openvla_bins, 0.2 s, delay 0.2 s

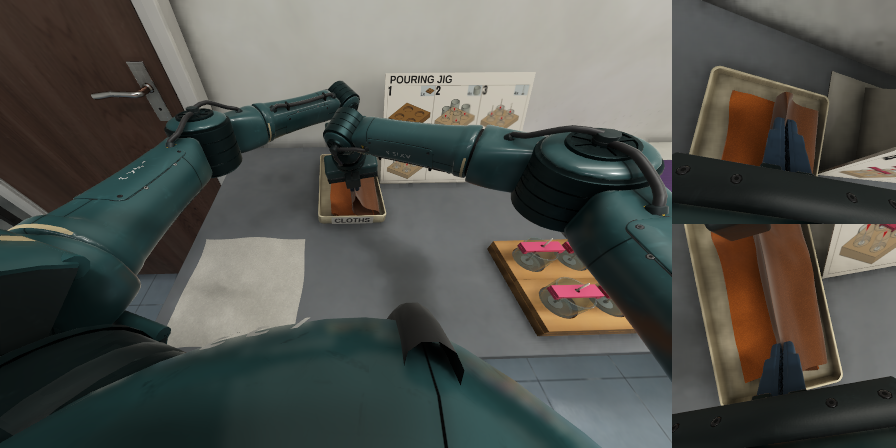R 48 -100 586, 15 29 94, 98 -14 -12, 2. L 44 -228 697, 14 21 97, 98 -13 -12, 2. Base. Head 17 49. Camera 454, 0 -66 -75

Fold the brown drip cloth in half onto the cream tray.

121 132 132 129 129 127 0 121 132 132 129 130 126 0 128 128 128 128 128
